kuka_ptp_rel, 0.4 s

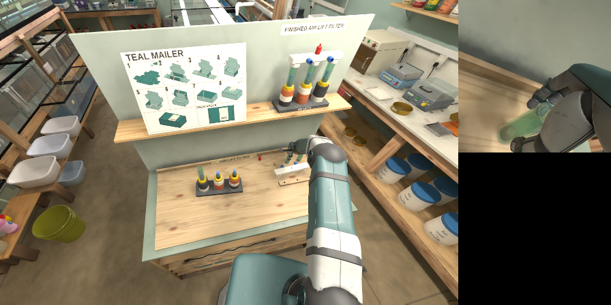R joints 1 74 62 7 0, 782 0 958, 0 0 -100, 100 -2 0, 42, tips 15 18 124, 21 75 126, 4 75 125. Torso joints 860. Base. Head 14 49. Camera 16 191 1808, 63 15 -76, 23 -97 0

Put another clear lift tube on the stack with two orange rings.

PTP_REL {A1 -0.03, A2 0.12, A3 -0.25, A4 0.14, A5 0.02}
GRIP(32.5)
SET_thumb({thumb_x -0.2, thumb_y 5.1, thumb_z 0.0})
SET_index({index_x 0.1, index_y -6.6, index_z 0.2})
SET_middle({middle_x 0.0, middle_y -4.4, middle_z 0.0})
